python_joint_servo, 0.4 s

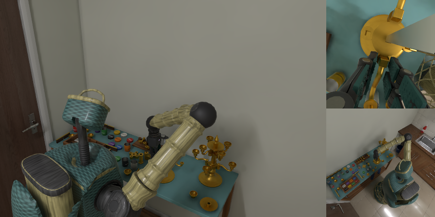R joints 137 17 53 121 -58 -61 152, 554 27 139, 3 -10 -99, -95 -31 0, 23. Torso joints 518. Camera -463 -869 1174, 68 57 -46, 66 -75 4
arm.servo_j([2.392, 0.290, 0.933, 2.107, -1.010, -1.067, 2.646])
arm.gripper.move(0.023)
torso.move(0.518)

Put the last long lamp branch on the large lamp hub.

arm.servo_j([2.404, 0.294, 0.941, 2.100, -0.990, -1.081, 2.634])
arm.gripper.move(0.022)
